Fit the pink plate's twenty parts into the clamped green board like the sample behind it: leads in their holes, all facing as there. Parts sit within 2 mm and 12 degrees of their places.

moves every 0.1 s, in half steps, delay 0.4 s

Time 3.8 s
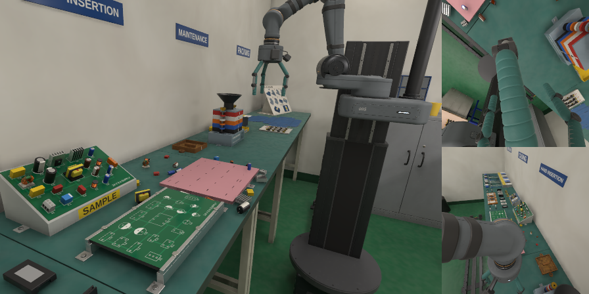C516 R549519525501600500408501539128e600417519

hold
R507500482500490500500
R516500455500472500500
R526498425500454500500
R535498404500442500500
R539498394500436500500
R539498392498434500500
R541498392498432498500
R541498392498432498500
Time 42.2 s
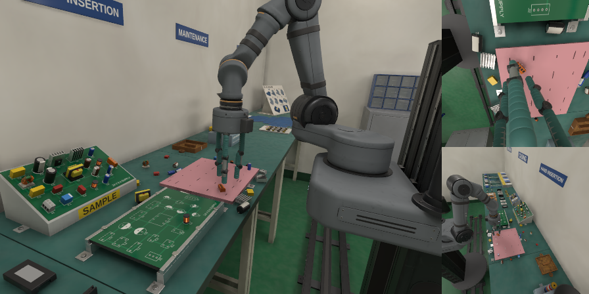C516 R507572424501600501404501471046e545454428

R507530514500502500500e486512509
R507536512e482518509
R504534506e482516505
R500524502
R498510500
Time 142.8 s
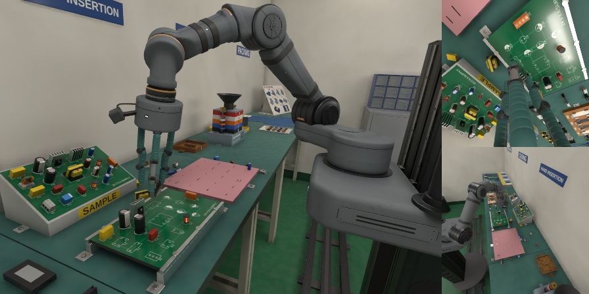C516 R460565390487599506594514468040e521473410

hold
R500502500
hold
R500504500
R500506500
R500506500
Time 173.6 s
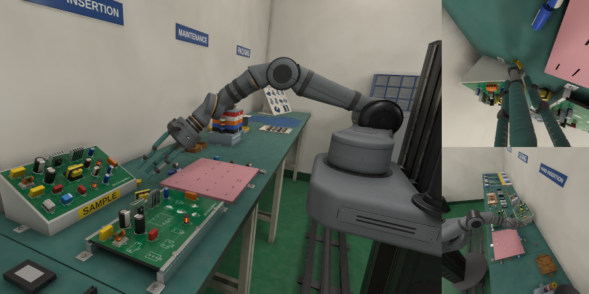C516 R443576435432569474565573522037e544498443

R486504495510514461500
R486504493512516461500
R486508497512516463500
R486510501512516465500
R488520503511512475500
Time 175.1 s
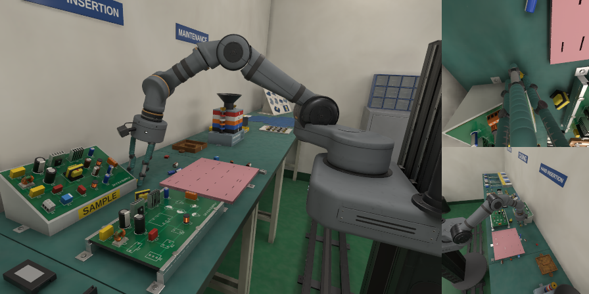C516 R436583434477597497597523510031e506486435

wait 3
R500494500
R502486500500498500500
R512476499502492498500
R530470499502484498500
R564478493502468496500
R598490491502450496500
R614496491500442494500
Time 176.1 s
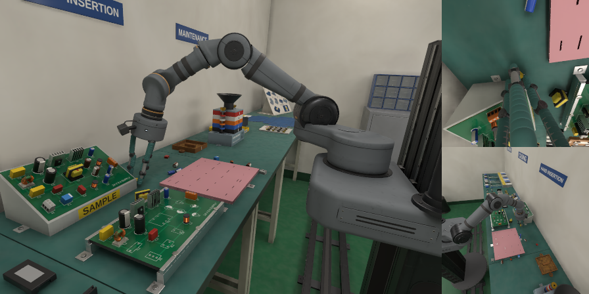C516 R436581434477597497597523511031e507485435

R618496490500438494500
R618498488500436494500
R620500488498438496500
R616500488496440498500
R610502491496442498500
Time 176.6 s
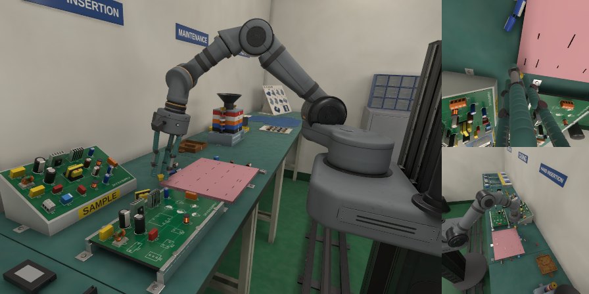C516 R459577432482598490585521549031e521475437

R582510492496456498500
R550520496498472498500
R522520499
R506512500500496498500
hold
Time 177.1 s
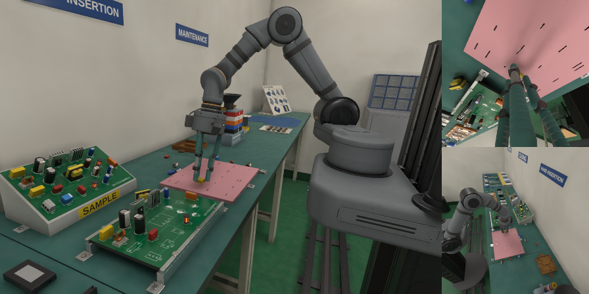C516 R489577430490598481547521586031e540467440

hold
R500500500500500500510
R500500500500500500505
hold
hold
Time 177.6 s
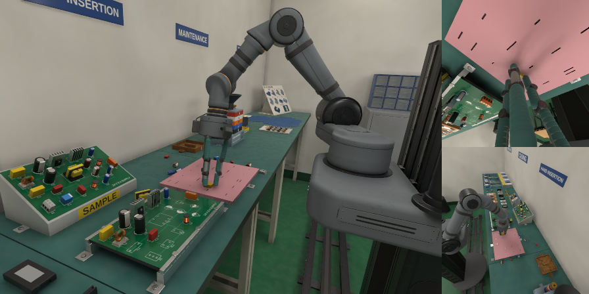C516 R493580429493598479539522589031e541467441

hold
R500492500
R500484500
R496476498508500496500
R490470498516500493505
R482472499525498489500
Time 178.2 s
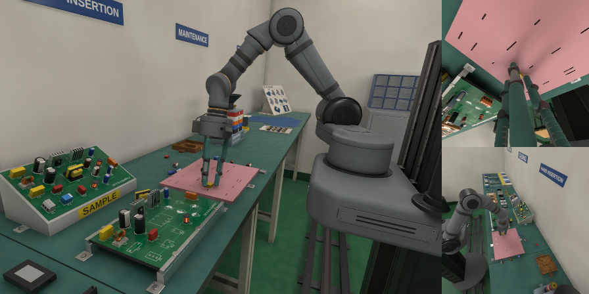C516 R493580429493598479539522589036e541467441

R482478499529498487500e472502463
R486486499522500491500
hold
R500500502
hold
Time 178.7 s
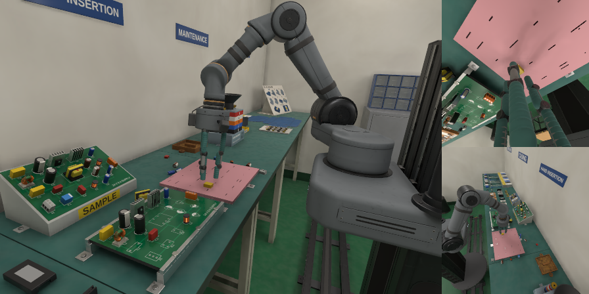C516 R491574429497599490539510591041e540464436

R500504498
R505516488
R509528480
R509536482
R505538488
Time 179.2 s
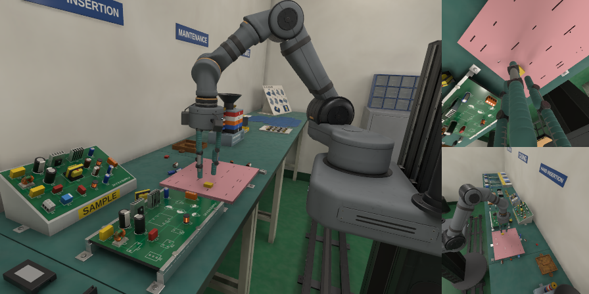C516 R490572430501600500540500592041e538465433

R504526494
R502512498
hold
hold
R498500500500500500487
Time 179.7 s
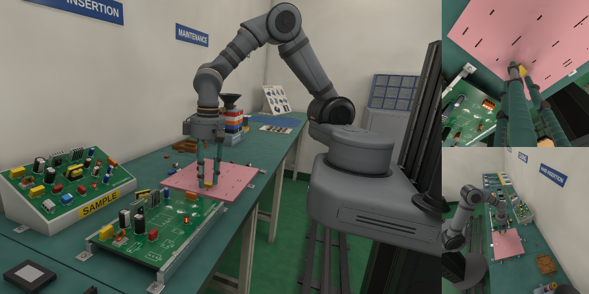C516 R491580426501600500539500592041e535467431

hold
R500500500
hold
hold
hold
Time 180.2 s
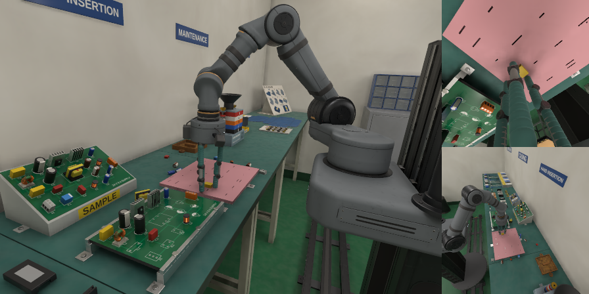C516 R491581426501600500540500592039e535468431

hold
R500500500500500500507
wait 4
R500492500
R500484500
R500470500
R500456496500498498500
R501450474496484492500
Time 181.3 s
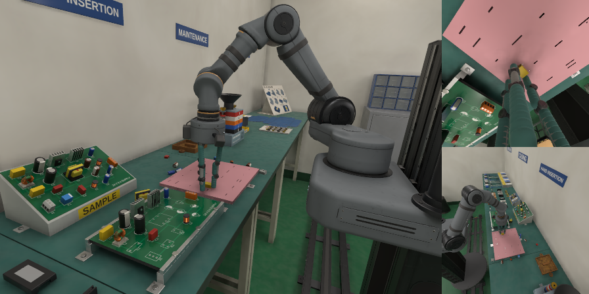C516 R491581426501600500540500592031e535468431

R501452448491468484500
R503472428489456481500
R502492418485450477500
R504500414481448477500
R504500414477448479500
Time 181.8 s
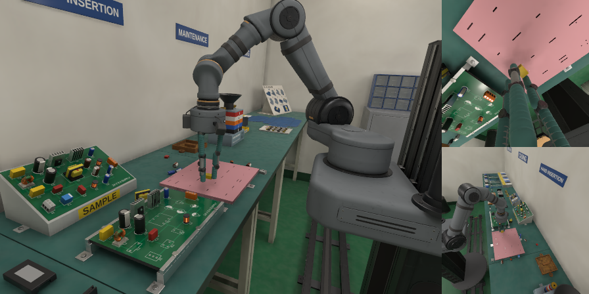C516 R492572423503600498535501594031e537464430

R504500414473448479500
R504500416471448481500
R502502414469450483500
R504500416467452484500
R504498416465454484500
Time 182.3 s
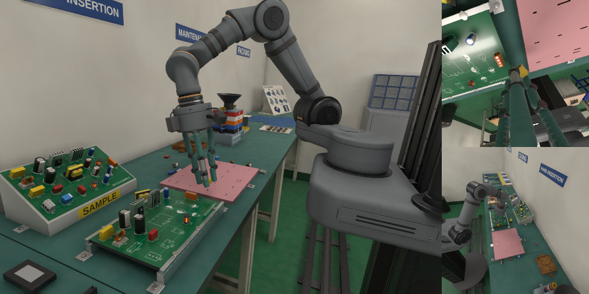C516 R493568402526596490492513599031e524467422

R502498416463454486500
R502500416461456488500
R504500416457458488500
R500506420457462488500
R495516430459466490500
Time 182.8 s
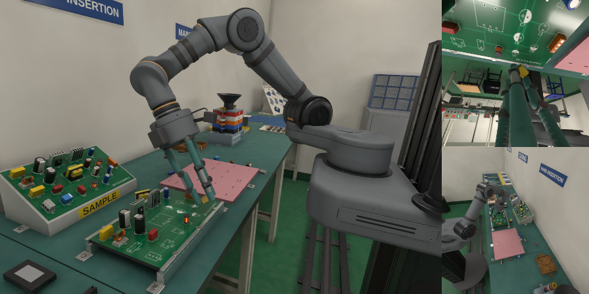C516 R494567379549585481454544577031e507476410

R488528457472478495500
R483534485486490499500e478544491
R486524503
R488510507500500502500
R490498504505502512500
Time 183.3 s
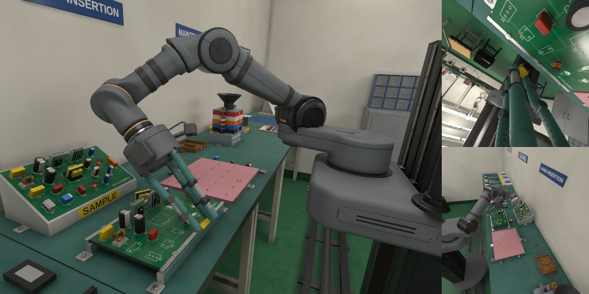C516 R494569357568569474440572534031e493490396

R494496502509500522500
R494496504513500529500
R492498504516500533500
R490500504516500537500
R492500504516500539500
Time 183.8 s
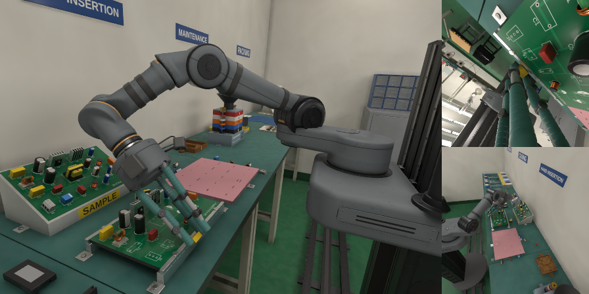C516 R491574355568568473437573527031e490495395

R494502504518500541500
R494502504520500543500
R494502504520500545500
R496504504518500543500
R496502502511500527500
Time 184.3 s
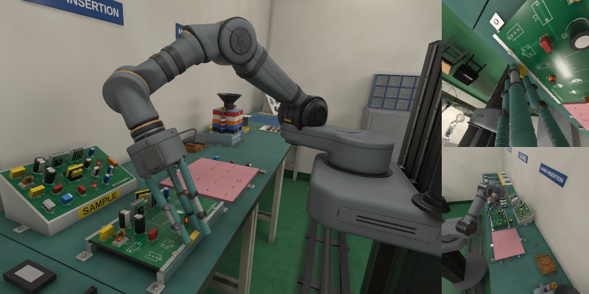C516 R491573356544588483419547535031e504482395

hold
hold
hold
hold
R502498500
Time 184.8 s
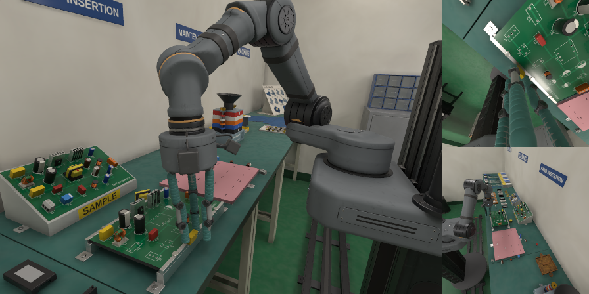C516 R491574356509600497408510539031e522473393

R504492498
R494484496500500500500
R476478493498500496500
R441480487498500492500
R413488482496500490500e425542480
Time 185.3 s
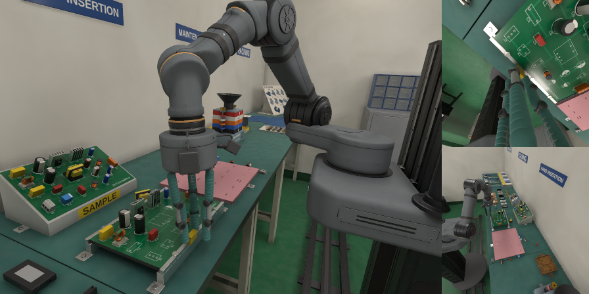C516 R491574356510600497409510539031e522473393

R401496481495500488500
R405500483494500490500
R429512485496500494500
R460524492
R486518497
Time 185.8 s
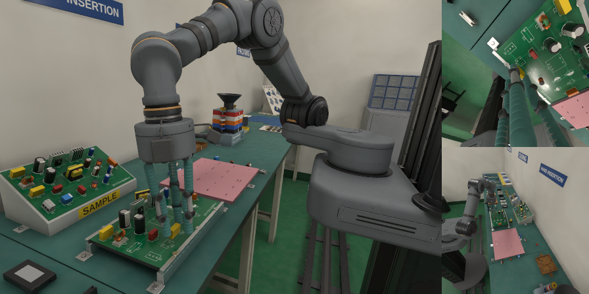C516 R480569353515599496409515539031e513476390

hold
R500500500
hold
hold
R500500500500502498500
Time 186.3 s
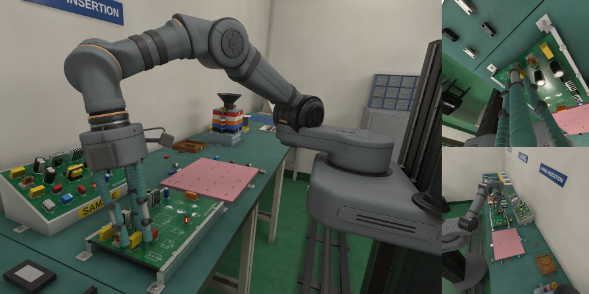C516 R464572349520598493410522538031e498486385

R498502500
R498504500498500500500
R500506500
R502506502500500500500
R500506500
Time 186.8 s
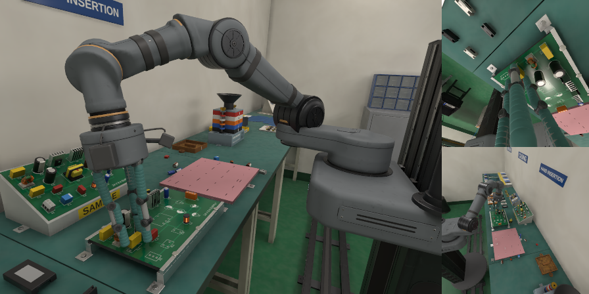C516 R464572349520598493411522539031e498486385

hold
hold
hold
R500502500
R500504500500500500510
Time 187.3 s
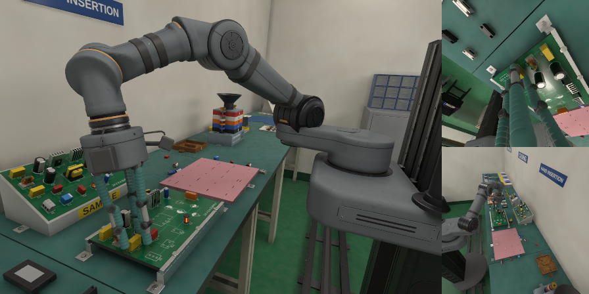C516 R464574349521598492411522539031e498487385

R500504500500500500505
hold
hold
R500498500
R500492500
R500482500
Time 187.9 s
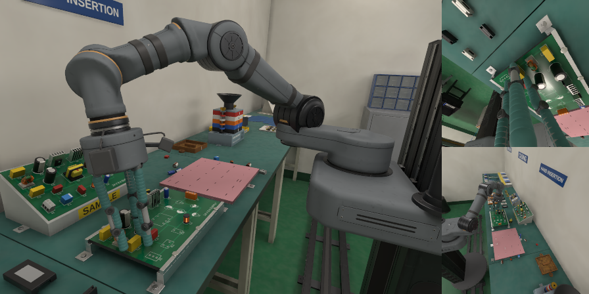C516 R464574349520598492411522539038e497487385

R500468502
R496456508500502500500
R486456539504510504500
R476464575506518506500
R469480602508524508500
